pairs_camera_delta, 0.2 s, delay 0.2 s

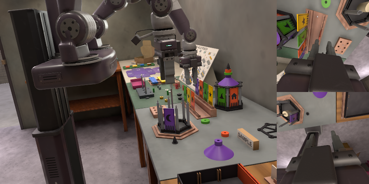R 93 -45 777, 11 96 28, 15 26 -95, 52. L 260 -52 1187, 10 96 26, -97 15 -17, 26. Base. Camera 475, -11 -96 -27

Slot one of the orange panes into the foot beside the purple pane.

R: position x=+0 y=+0 z=+0 | L: position x=+12 y=+52 z=+42 rotation rx=+0.8 ry=+3.9 rz=+0.8 | base forward=+0 left=+0 turn_left=+0.0
